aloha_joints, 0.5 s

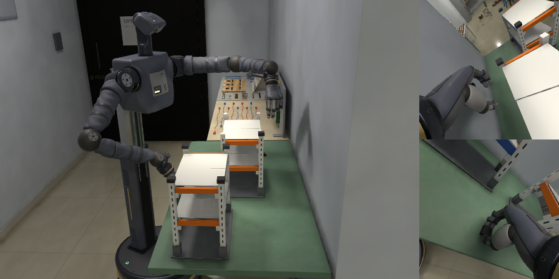R joints 18 58 -69 111 5 -39 57, 383 -218 22, 0 0 -100, 92 38 0, 22, tips 15 29 124, 24 66 125, 6 66 125, -10 40 57, -21 40 52. L joints 90 31 -86 66 105 -60 -25, 670 113 369, -2 -4 -100, -55 84 -2, 40, tips 15 -19 125, 24 -74 125, 6 -74 125, -10 -40 66, -21 -39 60. Torso joints 859. Base. Camera 1325 -1472 903, -49 79 -36, 86 52 -4
[1.569, 0.537, -1.493, 1.149, 1.837, -1.040, -0.440, 0.42, 0.015, -0.019, 0.125, 0.024, -0.074, 0.125, 0.006, -0.074, 0.125, -0.010, -0.040, 0.066, -0.021, -0.039, 0.060, 0.310, 1.019, -1.205, 1.944, 0.089, -0.674, 1.003, 0.23, 0.015, 0.029, 0.124, 0.024, 0.066, 0.125, 0.006, 0.066, 0.125, -0.010, 0.040, 0.057, -0.021, 0.040, 0.052, 0.859, 0.000, 0.000, 0.000]

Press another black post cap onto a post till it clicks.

[1.569, 0.537, -1.492, 1.148, 1.838, -1.040, -0.441, 0.42, 0.015, -0.019, 0.125, 0.024, -0.075, 0.125, 0.006, -0.074, 0.125, -0.010, -0.040, 0.066, -0.021, -0.039, 0.059, 0.419, 1.062, -1.193, 2.130, 0.208, -0.877, 0.989, 0.08, 0.017, 0.048, 0.118, 0.023, 0.057, 0.123, 0.005, 0.058, 0.122, -0.010, 0.042, 0.056, -0.021, 0.041, 0.051, 0.859, 0.000, 0.000, 0.000]
